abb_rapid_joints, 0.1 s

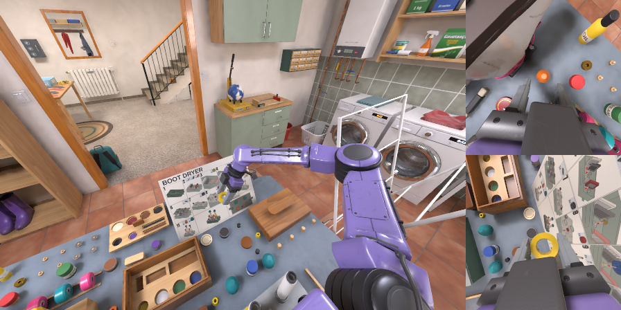R joints 111 57 55 96 -39 -68 -41, 535 -237 191, 5 42 -91, 99 -11 0, 54. L joints 117 41 -5 69 -19 -20 14, 569 599 80, 36 21 -91, 50 -87 0, 51. Torso joints 813. Base. Camera 126 -44 744, 69 -41 -59, -50 -86 0
T_ROB_R: MoveAbsJ [111.2,57.2,55.0,95.7,-38.8,-67.8,-41.3], vmax, fine, tool0;
T_ROB_R: g_MoveTo 54.0;
T_ROB_L: MoveAbsJ [116.5,41.2,-5.1,69.4,-19.3,-20.3,14.4], vmax, fine, tool0;
T_ROB_L: g_MoveTo 50.7;
Set_torso [812.9];
Set_base [0.0,0.0,0.0];

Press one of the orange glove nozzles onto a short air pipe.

T_ROB_R: MoveAbsJ [111.2,57.1,55.0,95.6,-38.8,-67.8,-41.3], vmax, fine, tool0;
T_ROB_R: g_MoveTo 44.1;
T_ROB_L: MoveAbsJ [110.1,42.0,-0.3,62.8,-18.0,-22.2,13.3], vmax, fine, tool0;
Set_base [0.1,0.0,0.0];
